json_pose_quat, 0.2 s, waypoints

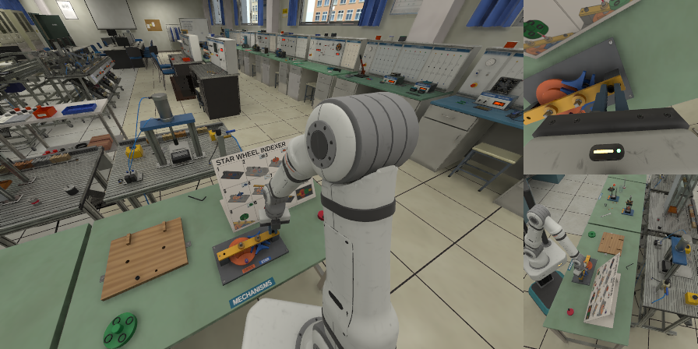R 402 168 78, 0 0 -100, 27 -96 0, 12. Base. Camera 8 161 715, 75 10 -65, 13 -99 0
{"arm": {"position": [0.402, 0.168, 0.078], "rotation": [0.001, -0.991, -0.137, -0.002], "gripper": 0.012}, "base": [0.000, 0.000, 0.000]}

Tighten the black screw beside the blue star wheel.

{"arm": {"rotation": [0.002, -0.991, -0.137, -0.002], "gripper": 0.000}}
